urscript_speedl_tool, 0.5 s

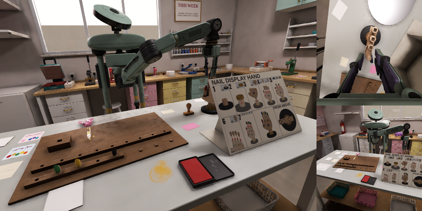R 295 131 881, 0 100 0, 67 0 -74, 30. Base. Camera 378, -2 34 94, 100 6 0

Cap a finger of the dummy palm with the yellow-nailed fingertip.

speedl(in_tool([0.000, 0.000, -0.029, 0.00, 0.00, 0.00]), a=5)
rq_move(191)
set_base([0.000, 0.000, 0.000])
